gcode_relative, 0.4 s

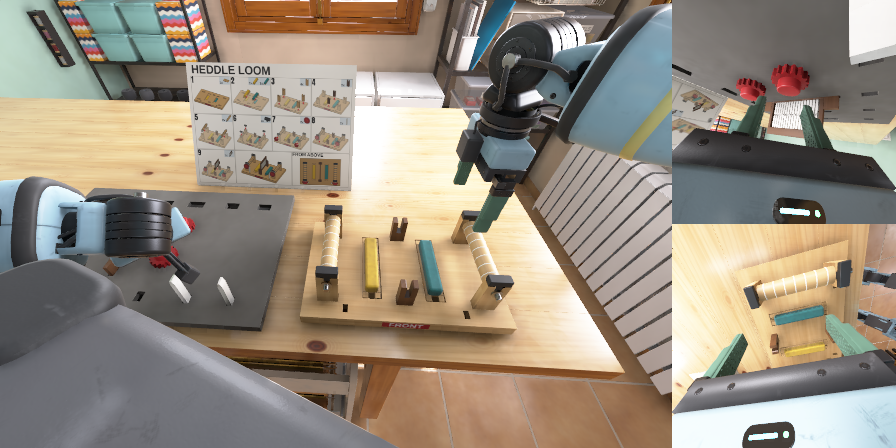R 561 -25 174, -2 1 -100, -94 -35 1, 110. L 333 496 68, 29 64 -71, -91 41 0, 49. Base. Head 24 45. Camera 145 33 473, 65 29 -71, 40 -91 0

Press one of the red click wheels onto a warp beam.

T2 G91 G1 X-1.8 Y0.7 Z-24.3 A0.2 B-0.5 C-0.4 S8.9
